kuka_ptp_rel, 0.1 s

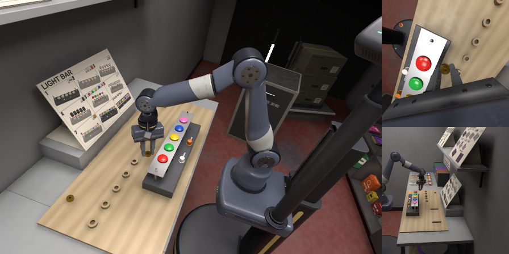R joints -13 33 83 7 68 -121, 489 130 158, -9 10 -99, 75 66 0, 24. Torso joints 538. Base. Camera 266 674 795, 11 -77 -63, -95 -28 17

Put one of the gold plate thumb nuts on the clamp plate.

PTP_REL {A1 -0.90, A2 -0.99, A3 0.97, A4 0.12, A5 -0.61, A6 4.43}
GRIP(0.0)
